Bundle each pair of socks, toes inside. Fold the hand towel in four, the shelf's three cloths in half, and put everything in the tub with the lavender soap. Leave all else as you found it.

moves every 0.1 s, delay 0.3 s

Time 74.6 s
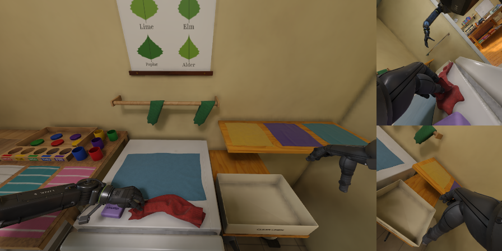C532 R598574308500600500500500600081t513490603i518589604m503590605r489590602l476588586e618520213 L455632312557582500418557500000t511463605i519457606m502456607r489462603l477460592e380566265 E500532

L518486502500497517500e503484508
L519488503500497517500e506485512
L520490503499498517500e511481520
L521492504499498518500e514479524
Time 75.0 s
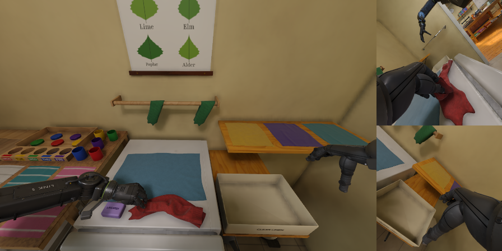C532 R598574308500600500500500600081t513490603i518589604m503590605r489590602l476588586e618520213 L458628313544590501410544498000t511462605i519457606m502456607r489462603l477460592e380560265 E500532

L521493504499497518500e520474529
L521495504499497518500t509458472e522472530
L521496504499497517500e527471532
L521498503499497517500e532471533
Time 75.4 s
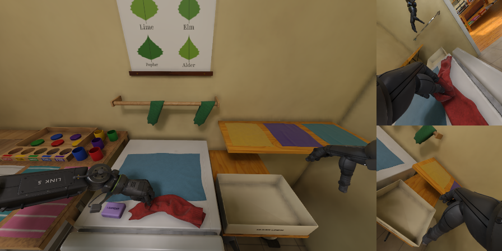C532 R598574308500600500500500600081t513490603i518589604m503590605r489590602l476588586e618520213 L465625314522597501403522494000t511462605i519457606m502456607r489462603l477460592e384553273 E500532

L521501503499497517500e536473533
L521504504499497517500e540476533
L521507504498497517500e545477533
L520510504498497518500e550478532
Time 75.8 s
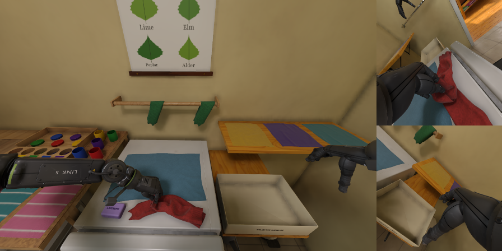C532 R598574308500600500500500600081t513490603i518589604m503590605r489590602l476588586e618520213 L471624316505600500400505492000t511462605i519457606m502456607r489462603l477460592e391546281 E500532

L520513504498497518500
L519515503499497517500
L514511502
L507506500500499506500
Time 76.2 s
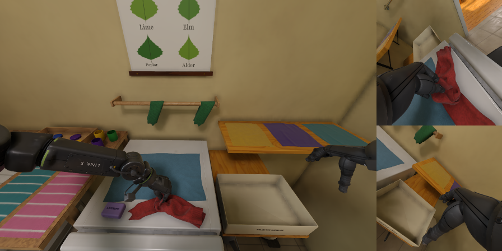C532 R598574308500600500500500600081t513490603i518589604m503590605r489590602l476588586e618520213 L477626317485599498402485489000t511462605i519457606m502456607r489462603l477460592e405538292 E500532

hold
hold
hold
hold
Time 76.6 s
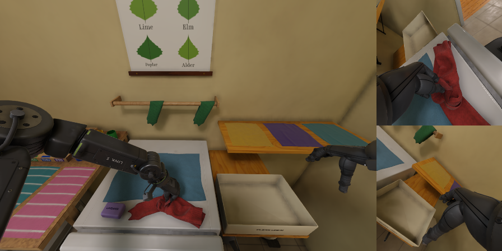C532 R598574308500600500500500600081t513490603i518589604m503590605r489590602l476588586e617520213 L481630318470595496406470486000t511462605i519457606m502456607r489462603l477460592e419534299 E500532

L500499500t508462476i497522488m503513492r500498500l500498500
Lt505482491i498507497m502502496r499490501l499492501
Lt502508499i499491499m502490499r500486501l499484501
Lt502518500i500485500m502489499r499484500l500483500
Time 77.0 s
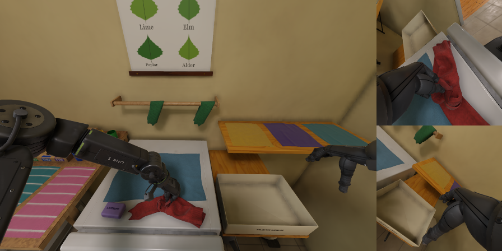C532 R598574308500600500500500600081t513490603i518589604m503590605r489590602l476588586e618520213 L482630318469595496406469486000t511462605i519457606m502456607r489462603l477460592e420534299 E500532

Lt503520500i500482500m502488499r501489499l501489500
Li500489499m501493499r501492499l501494499
Lt500505500i500498500m500497500l501497500
Li500502500
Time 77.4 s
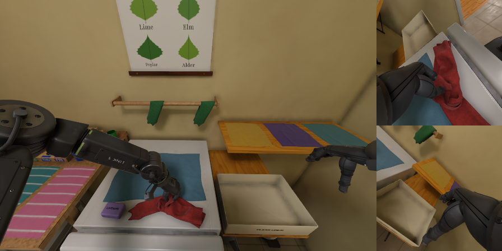C532 R598574308500600500500500600081t513490603i518589604m503590605r489590602l476588586e618520213 L482630318469595496406469486005t511467604i518450605m503448606r489449603l476447593e419534299 E500532

Ll500499500
Lt500499500m500501500
hold
hold
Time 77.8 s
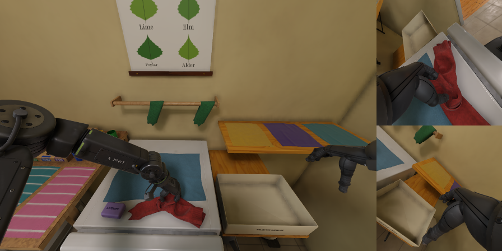C532 R598574308500600500500500600081t513490603i518589604m503590605r489590602l476588586e618520213 L482630318469595496406469486027t512481604i518441606m503441605r490441602l477440592e419534299 E500532

hold
hold
L498500498
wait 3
L498490499500500497500t500503500i500497500m500497500r500497500l500497500
L497482499500500495500
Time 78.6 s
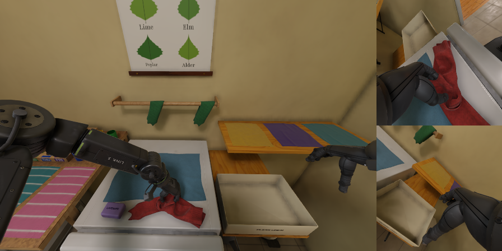C532 R598574308500600500500500600081t513490603i518589604m503590605r489590602l476588586e618520213 L481630318469595496406469486025t512480604i518442606m503442605r490441602l477440592e419534299 E500532

L496479498501500493500t500505500i500495500m500495500r500495500l500495500
L493483496501499493500t500502500i500498500m500498500r500498500l500498500
L486488494502497492500t500505500i500495500m500495500r500495500l500495500
L478492493502496491500t500502500i500498500m500498500r500499500l500498500
L469495490502495490500t500506500i500494500m500494500r500495500l500494500e452516470
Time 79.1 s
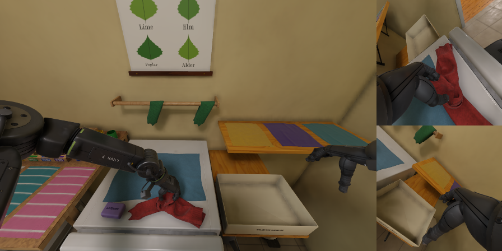C532 R598574308500600500500500600081t513490603i518589604m503590605r489590602l476588586e618520213 L481625318475597496404474486033t512483604i518438606m503438605r490437602l477436592e413533295 E500532

L462498488501494490500t500502500i500499500m500498500r500499500l500498500e444528462
L460499488501494491500t500506500i500495500m500494500r500494500l500494500e443535456
L460501489501494492500t500502500i500499500m500498500r500498500l500499500e450536454
L464504490502494493500t500505500i500495500m500495500r500495500l500496500e459534455
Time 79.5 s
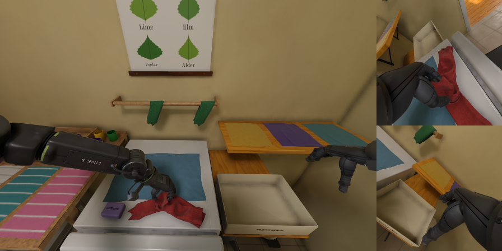C532 R598574308500600500500500600081t513490603i518589604m503590605r489590602l476588586e618520213 L474623316485599498403485481041t512488604i518433606m503434605r490434602l477431592e398537286 E500532

L468510491502494494500t501502500i500498500m500499500r500498500l500499500e468533459
L470516491501495495500t501504500i500496500m500496500r500496500l501498500e474533462
L473520492501495495500l501498499e480529467
L480516494e487522476
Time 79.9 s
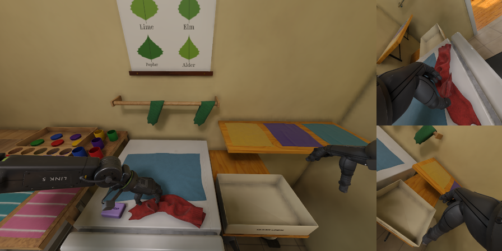C532 R598574308500600500500500600081t513490603i518589604m503590605r489590602l476588586e618520213 L463623313494600498403494475048t512491604i518431606m503430605r489430602l476428592e386545275 E500532

Lt500501500e494510488
hold
Ll499497499
hold
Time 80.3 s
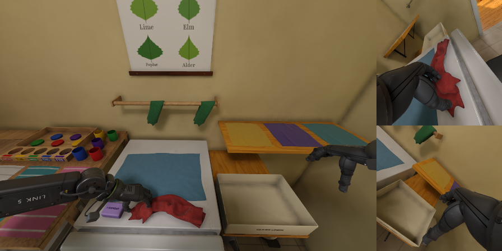C532 R598574308500600500500500600081t513490603i518589604m503590605r489590602l476588586e618520213 L454629311500600500405500469055t513494604i518427606m503427605r489427602l478427592e379556263 E500532

hold
hold
hold
hold
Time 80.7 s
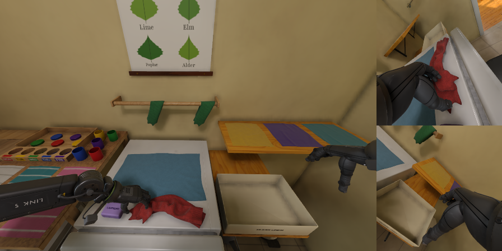C532 R598574308500600500500500600081t513490603i518589604m503590605r489590602l476588586e618520213 L453629310500600500405500469055t513495604i518427606m503426605r489426602l478427592e378557262 E500532

L501499500
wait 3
L500503498500501500500t500501500i500499500r500499500
L501507497500503500500i500498500m500499500l499497499
L501510496500505500500r500499500
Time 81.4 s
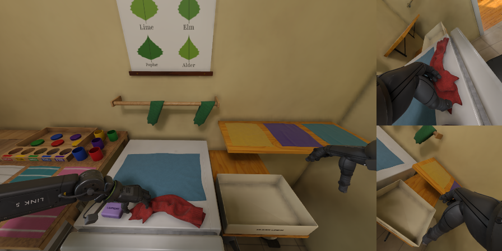C532 R598574308500600500500500600081t513490603i518589604m503590605r489590602l476588586e618520213 L454629311500600500405500469055t513495604i518427606m503426605r489426602l478427592e378556262 E500532

L501511496501505500500
L500511497501504500500
L500511498
L500511499500501500500
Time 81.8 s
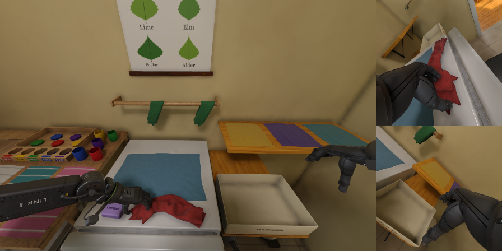C532 R598574308500600500500500600081t513490603i518589604m503590605r489590602l476588586e618520213 L454632310500600500404500473057t513495604i518425606m503426605r489426602l477426592e379557263 E500532

L500510499
L500507499
hold
hold
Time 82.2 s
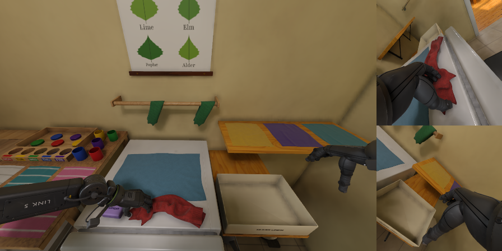C532 R598574308500600500500500600081t513490603i518589604m503590605r489590602l476588586e618520213 L454635310500600501403501475057t513495604i518425606m503426605r489425602l477426592e379558265 E500532

Lm501498501
hold
Li500500499
Lt500498500m500500501r500504500l500501500
Lt500490500i500504500m500503501r500506500l500503500
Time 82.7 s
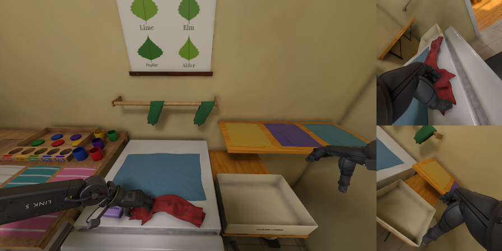C532 R598574309500600500500500600081t513490603i518589604m503590605r489590602l476588586e618520214 L454636310501600501403502475057t513495604i518426606m503426604r489425602l477426592e379559265 E500532

Lt500498500m500502501r500501500l500500499
Lt500493500i500506501m500502501r500504500l499502499
L498504499t501481497i500514499m500507500r500505500l499502499
Lt500497500i500502500m500501501r500502500l499499499
Lt500488498i500508499m501505500r500505500l500502499
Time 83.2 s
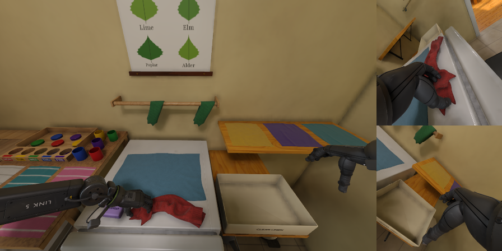C532 R598574309500600500500500600081t513490603i518589604m503590605r489590602l476588586e618520214 L454636310501600501403502475050t513490605i518427605m503428604r489429602l478431593e379559265 E500532

Lt499509501i500499500m500502501r500499500l500498499
Lt500505500i500502500m500504501r500502500l500502500
Lt500507501i500502501m500504502
Lt500500501i500505500m500504501r500504500l500504500
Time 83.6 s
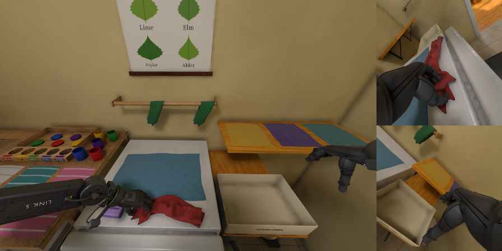C532 R598574309500600500500500600081t513490603i518589604m503590605r489590602l476588586e618520214 L454636310501600501403502475035t513480604i518433605m503432604r489434602l477432592e379559265 E500532

Lt500498500i500504500m500504501
Lt500495500i500502500m500501501r500504500l500504500
Lt501482496i500509499m500504500r500504500l500503500
Lt500498500i500504500m500504501r500502500l500502500
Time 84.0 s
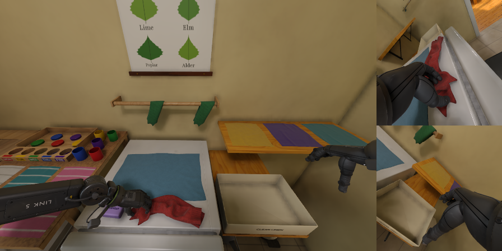C532 R598574309500600500500500600081t513490603i518589604m503590605r489590602l476588586e618520214 L454636310501600501403502475038t513485605i518435605m503434605r489436603l477434592e379559265 E500532

hold
Lt500501501i500501500m500499501r500503500l500503500
Lt500503500m500502501r500500499l499500500
Lt500499500i500503500m500504501r500502500l500502500
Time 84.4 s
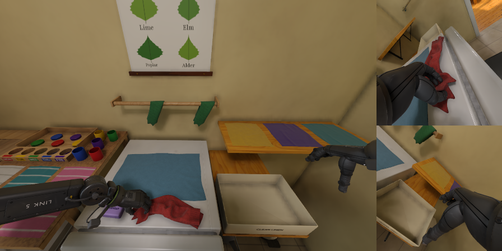C532 R598574309500600500500500600081t513490603i518589604m503590605r489590602l476588586e618520214 L454636310501600501403501475025t513476604i518439605m503438604r489440602l477438592e379559265 E500532

Lt500501500m500503501
Li500499500m500499501r500502500l500503500
Lt501490497i500504499m500501500r500502500l500503500
Lt499500500i500501500m500501501r500499500l501500500
Lt500493499i500503500m500501501r500502500l500501500
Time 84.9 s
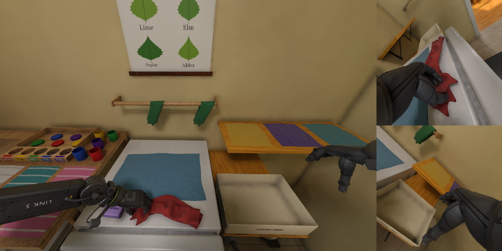C532 R598574309500600500500500600081t513490603i518589604m503590605r489590602l476588586e618520214 L454636310501600501403501475026t513479604i518441605m503441604r489442602l477440592e379559265 E500532

Lt501483494i499509498m501504499l500501500
Lt503473488i499515496m501507498r500503500l500502500
Lt504471484i499518494m501509498r500502500l500503500
Lt503480488i500515495m500507499r500502500l500503500
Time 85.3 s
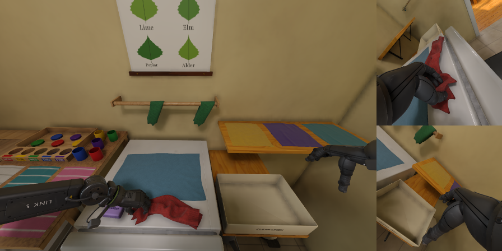C532 R598574309500600500500500600081t513490603i518589604m503590605r489590602l476588586e618520214 L454636310501600501403501475015t513471603i518443604m503442604r489444602l477442592e379559265 E500532

Lt504479488i500517494m500508499r500502500l500503500
Lt504479487m500508498r500503500
Lt504477486i499519493m500509498r500503500l500503500
Lr500503500l500503500
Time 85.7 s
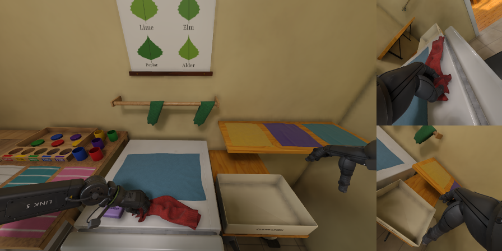C532 R598574309500600500500500600081t513490603i518589604m503590605r489590602l476588586e618520214 L454636310501600501403501475001t514460599i517447604m504447603r490446602l477445592e379559265 E500532

Li499520492m500509497
Lt504476485i501521492m501509497r500502500l500502500
Lm501509497
Lt505475484
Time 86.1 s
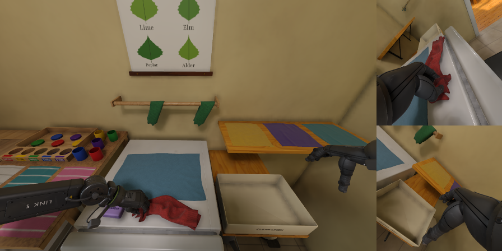C532 R598574309500600500500500600081t513490603i518589604m503590605r489590602l476588586e618520214 L454636310501600501403501475000t513460600i516447604m503448604r490450602l477448592e379559265 E500532

Li500521491m500510496r500501500l500501500
Lr500501500
Ll500501500
Li498522491r500501500
Lt503474483
hold
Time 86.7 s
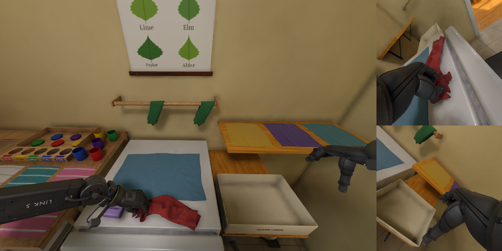C532 R598574309500600500500500600081t513490603i518589604m503590605r489590602l476588586e618520214 L454636310501600501403501475000t515460600i518447605m504449604r490452602l477450592e379559265 E500532

Lr500501500l500501500
Lm500510496
L499503498
L500496498499501501500
L502488499499502501500t502473482m501510496
L505482500500502501500r500501500l500501500
L508478501500502500500i495523490m501510496
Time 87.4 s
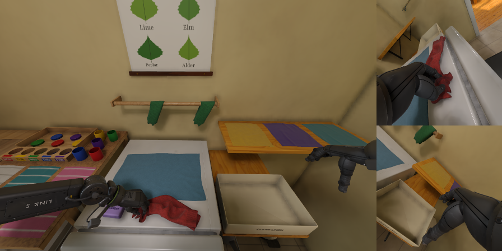C532 R598574309500600500500500600081t513490603i518589604m503590605r489590602l476588586e618520214 L454636310501600501403501475000t516461600i521448605m503449604r490453602l477451592e379559265 E500532

L511480502500502501500t502473482
L513482502500503502500m500510496r500501500
L515486503500504503500
L518487504499504504500t503473481i498524489l500501500
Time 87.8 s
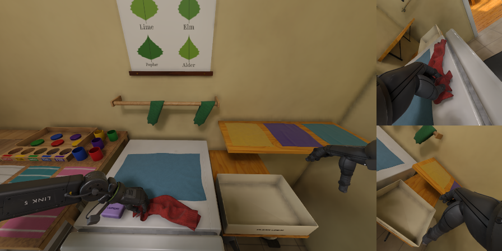C532 R598574308500600500500500600081t513490603i518589604m503590605r489590602l476588586e618520213 L456631310500600500403500477000t517460601i521447605m504450604r490454602l477452592e379557265 E500532

L521490505499504505500t503472481m501510495
L523491505499503505500
L524494505499503506500
L523496504499504506500i497525489r500501500
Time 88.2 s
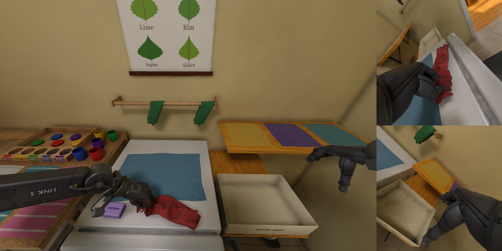C532 R598574308500600500500500600081t513490603i518589604m503590605r489590602l476588586e618520213 L460626311497600500402497481000t515460601i518447606m502451604r490455602l477453592e382554270 E500532

L523499504500504506500
L521503504500504506500
L520508504500503507500
L520511504499503507500m502510496
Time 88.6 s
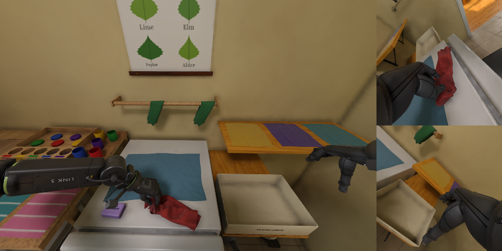C532 R598574308500600500500500600081t513490603i518589604m503590605r489590602l476588586e618520213 L468624313490600498402490485000t516460601i519447606m502451604r490455602l477453592e388551279 E500532

L519515504499504507500
L519517504499504507500
L513513503l500501500
L507507501t503471480m500510495
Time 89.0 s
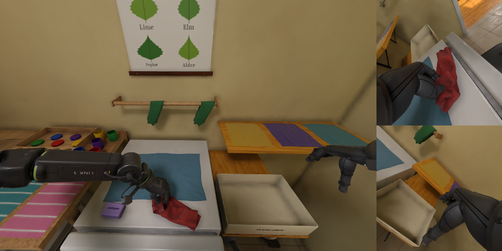C532 R598574308500600500500500600081t513490603i518589604m503590605r489590602l476588586e618520213 L475626315481598498402481489000t515460601i518447606m503451604r490456602l477453592e399550290 E500532

hold
hold
Li499526489
Lr500501500
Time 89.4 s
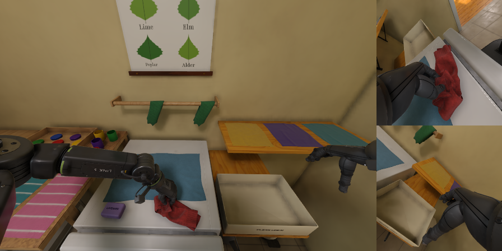C532 R598574308500600500500500600081t513490603i518589604m503590605r489590602l476588586e618520213 L479630316476597498403476493000t516460601i518447606m503452605r490456602l477454592e404550294 E500532

Li499526488
L499500500m501511495
hold
Li499526488
L499500499l500501500
